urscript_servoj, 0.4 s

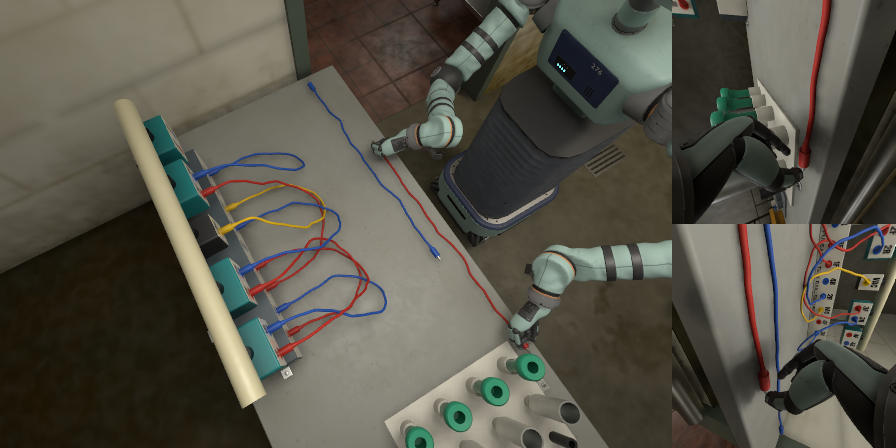R joints 64 11 -27 86 26 -137 59, 633 -150 30, 1 -72 -69, 100 1 0, 11, tips 13 23 104, 13 56 105, 5 36 62. L joints 105 81 -111 98 57 -74 71, 621 478 30, 0 72 -70, -100 1 0, 12, tips 13 -22 104, 13 -56 106, 5 -37 62. Torso joints 131. Base. Camera 1003 280 912, -15 -30 -94, -87 50 -2
servoj([1.1186, 0.1859, -0.4667, 1.5014, 0.4576, -2.3986, 1.0277]) # right
rq_move(220) # right
set_thumb([0.013, 0.023, 0.104]) # right
set_index([0.013, 0.056, 0.105]) # right
set_middle([0.005, 0.036, 0.062]) # right
servoj([1.8375, 1.4153, -1.9369, 1.7079, 0.9996, -1.2905, 1.2443]) # left
rq_move(218) # left
set_thumb([0.013, -0.022, 0.104]) # left
set_index([0.013, -0.056, 0.106]) # left
set_middle([0.005, -0.037, 0.062]) # left
set_torso([0.131])
set_base([0.000, 0.000, 0.0000])

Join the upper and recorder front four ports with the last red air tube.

servoj([1.0980, 0.2059, -0.5057, 1.4842, 0.4413, -2.3304, 1.0286]) # right
rq_move(238) # right
set_thumb([0.013, 0.028, 0.104]) # right
set_index([0.013, 0.051, 0.105]) # right
servoj([1.7926, 1.3872, -1.9364, 1.6762, 0.9582, -1.2626, 1.2719]) # left
rq_move(235) # left
set_thumb([0.013, -0.026, 0.104]) # left
set_index([0.013, -0.050, 0.106]) # left
set_base([0.000, 0.000, 0.0002])
